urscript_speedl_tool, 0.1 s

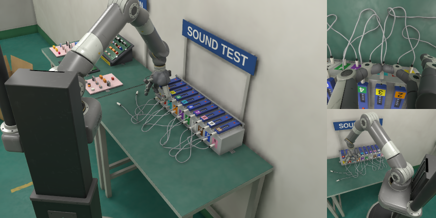R 4 1003 1552, 6 100 -7, -56 9 82, 0, tips 0 -10 157, 30 108 169, 0 12 160, -30 108 169. Base. Camera 1912, 1 57 82, 100 -1 0

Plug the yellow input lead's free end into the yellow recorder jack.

speedl(in_tool([-0.024, -0.005, -0.006, 0.00, 0.00, 0.00]), a=5)
rq_move(254)
set_thumb([0.000, 0.000, 0.000])
set_index([0.000, 0.018, -0.008])
set_middle([0.000, 0.000, 0.000])
set_ring([0.000, 0.015, -0.007])
set_base([0.000, 0.000, 0.00])
